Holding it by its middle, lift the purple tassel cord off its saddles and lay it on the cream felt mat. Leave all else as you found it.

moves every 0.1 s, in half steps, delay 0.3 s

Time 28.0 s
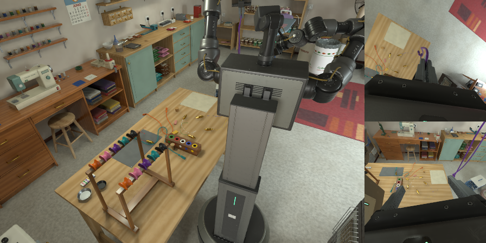C538 R598617554431550553545473585110e709578521 L588587627515594529596493472005e537542566

B528501507
B516501504
hold
hold
hold
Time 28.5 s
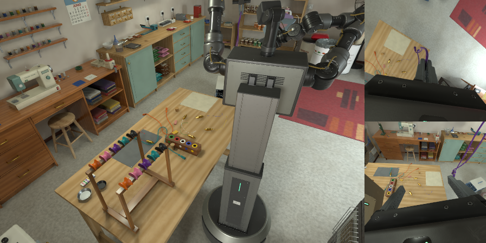C538 R604618575429550550542474587110e715578542 L592588649514595529597493476005e541542581

hold
hold
hold
hold
hold
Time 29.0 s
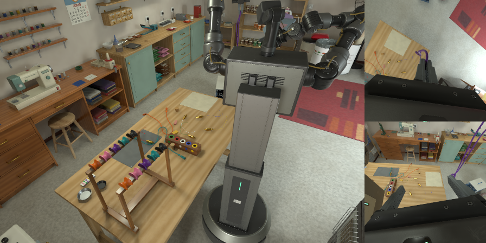C538 R604617574429549550542473586110e715578542 L592587647514594530597493476005e541542581

hold
hold
hold
B500500500
hold
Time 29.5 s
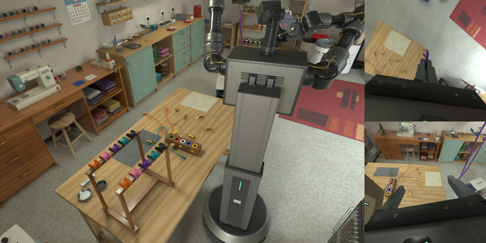C538 R604617574429549550543473586110e715578542 L592587647514594530597493476005e542542581

hold
L492518502501504502500
L485542505502510504500
L473572513505516506500
L463592520506522508500
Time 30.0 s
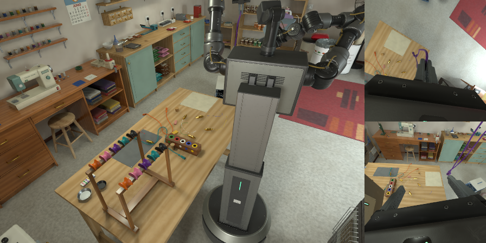C538 R604617574429550550543473586110e715578542 L592587648514594530597493476005e541542582

L452606526505526511500
L445606529505528511500
L437598531506528513500
L428590535506528513500e431548541
L417580540507528514500e434548534
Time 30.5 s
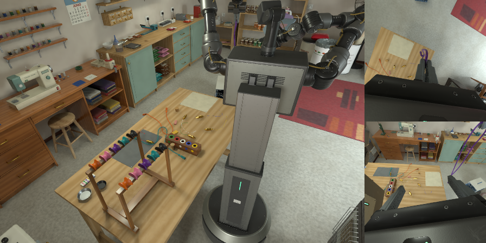C538 R604617574429550550543473586110e715578542 L584606651513594531592501460005e525549591

L409568547507526514500e435552532
L397548553505524515500e442546522
L388530557503522516500
L384516559503520516500
L388512557503520516500
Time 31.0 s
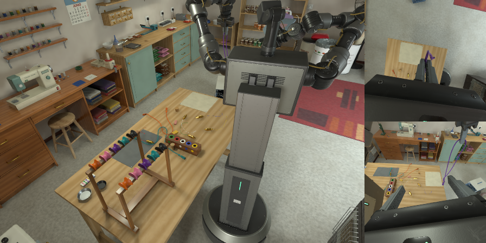C538 R604617574429549550543473586110e715578542 L566626661510594533580513441005e509561599

L387510555503520516500e464528509
L389516554503520516500
L391534555503520516500e466542517
L398554552502522517500e469550519
L409572547502524517500e468560525
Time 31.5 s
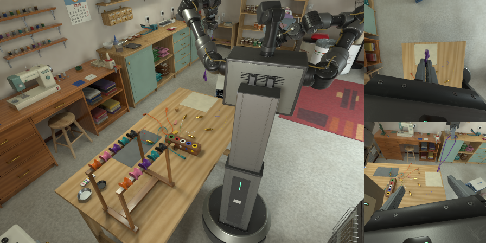C538 R604617574429549550543473586110e715578542 L539630674504594534566523429005e500567600

L420582541502524517500e467566523
L431592536503524514500e465572524
L442598531502522513500e467576523
L450600525502522513500e469574519
L457596521501520511500e475572517
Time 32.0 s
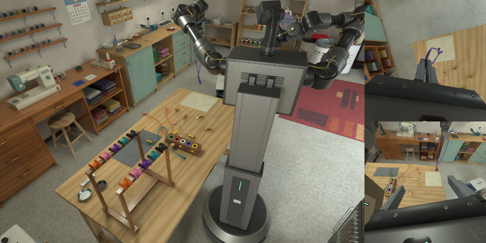C538 R604617574429550550543473586110e715578542 L516645686498594535548532418005e493581606

L468578516502516508500e481558511
L477558511501512506500
L489530505
hold
L501500497
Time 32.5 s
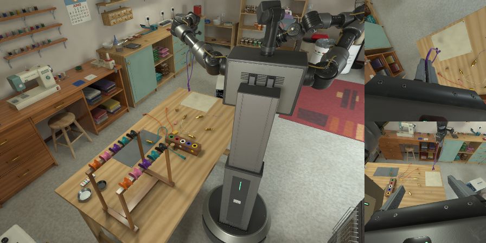C538 R604617574429550550543473586110e715578542 L506665691496593536533535412005e488595609

hold
hold
hold
hold
hold
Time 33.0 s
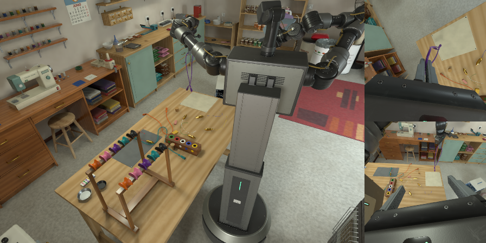C538 R604617574429549550543473586110e715578542 L505669691495593536529536411005e487597610

L502498499
hold
hold
hold
hold
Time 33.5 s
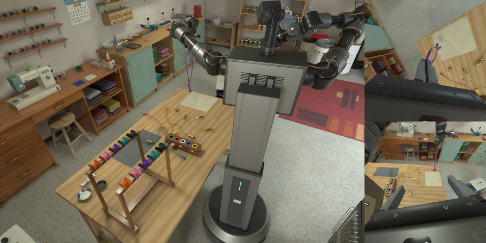C538 R604617574429549550543473586110e715578542 L505669692495593536529536411005e487597610

hold
hold
hold
hold
hold
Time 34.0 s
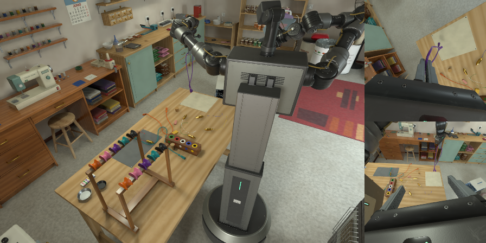C538 R604617574429550550543473586110e715578542 L505669692495593536529536411005e487597610

hold
hold
hold
hold
hold
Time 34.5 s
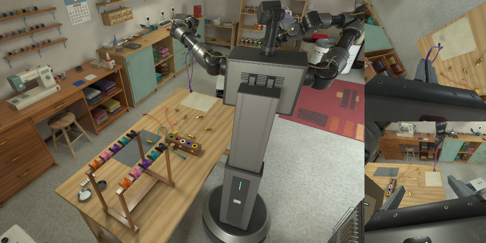C538 R604617574429549550543473586110e715578542 L505669692495593536529536411005e487597610

hold
hold
hold
hold
hold
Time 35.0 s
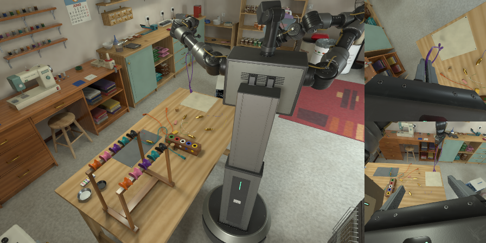C538 R604617574429549550543473586110e715578542 L505669692495593536529536411005e487597610

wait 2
L500508500
L502518499501496497500
L504534498503492496500e488530503
L505544496502488495500e486536503
L507554488501486493500
